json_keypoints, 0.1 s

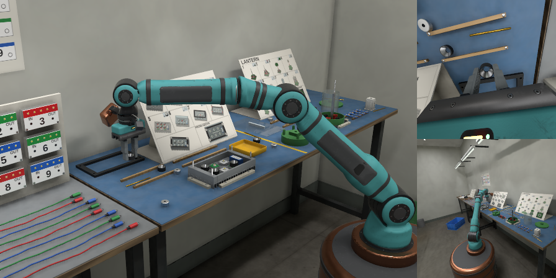R 731 715 74, 0 0 -100, 2 100 0, 29. Base. Camera -501 1696 730, 62 -70 -36, -75 -66 1
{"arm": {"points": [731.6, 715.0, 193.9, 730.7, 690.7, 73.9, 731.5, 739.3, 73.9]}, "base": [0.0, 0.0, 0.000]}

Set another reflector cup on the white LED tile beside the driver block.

{"arm": {"points": [680.5, 680.5, 227.7, 680.7, 670.5, 107.7, 679.2, 690.4, 107.7]}, "base": [0.0, -0.1, 0.000]}
